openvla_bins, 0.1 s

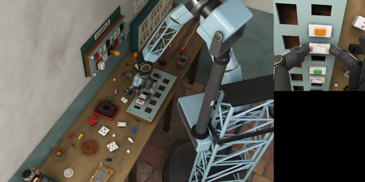R 39 24 1909, 0 64 77, -89 -35 28, 42, tips 0 -34 175, 30 95 176, 0 32 177, -30 94 176. Camera 2347, 1 -64 -77

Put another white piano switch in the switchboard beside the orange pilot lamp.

128 128 128 128 128 128 72 128 128 128 128 128 128 128 128 128 128 128 128
